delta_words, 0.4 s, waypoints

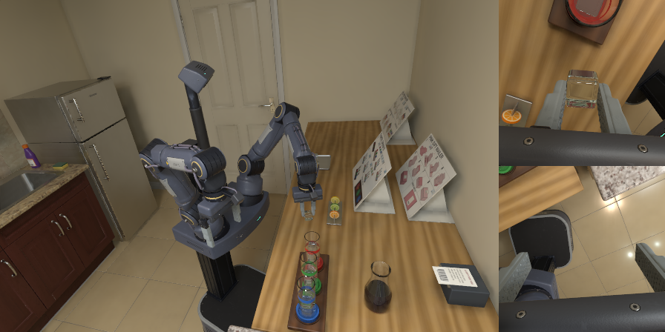R -149 558 652, 0 100 0, -59 0 -81, 110. L 139 768 950, 0 100 1, -100 0 -3, 31. Base. Camera 991, -6 48 88, 99 13 0

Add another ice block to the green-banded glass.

R near 1 L left 26 up 4 near 152 tipnear 1 cw 13 close 5 B500500500
